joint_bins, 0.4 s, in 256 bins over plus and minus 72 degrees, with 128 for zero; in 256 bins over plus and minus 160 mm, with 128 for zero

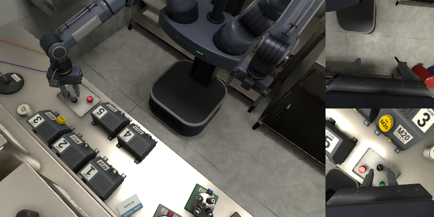R joints -11 77 -45 34 33 69 124, 708 -189 62, 11 11 -99, 71 -71 0, 35. L joints 2 4 -16 125 -25 48 -2, 317 325 164, 0 0 -100, 0 100 0, 110. Torso joints 468. Camera 893 351 840, -42 -26 -87, -64 77 8

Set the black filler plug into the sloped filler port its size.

129 131 129 126 128 126 128 81 128 128 128 128 128 128 128 255 128
